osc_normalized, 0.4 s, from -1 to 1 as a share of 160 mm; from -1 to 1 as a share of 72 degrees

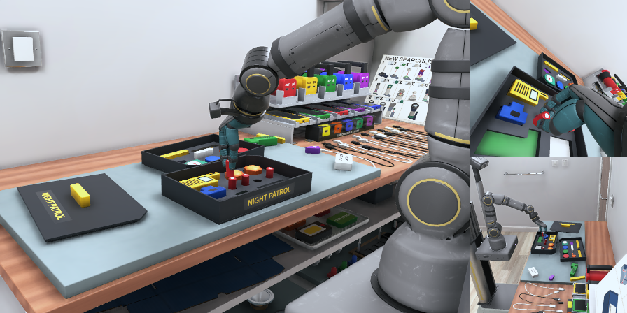R 446 46 105, -1 0 -100, 92 -40 -1, 9, tips 12 27 105, 19 48 107, 4 48 105. Base. Camera -148 597 360, 69 -66 -29, -68 -73 4

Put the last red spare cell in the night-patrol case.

[0.095, -0.473, -0.134, 0.000, -0.004, -0.066, 1.00, 0.000, 0.000, 0.000, 0.000, 0.000, 0.000, 0.000, 0.000, 0.000, 0.000, 0.000, 0.000]
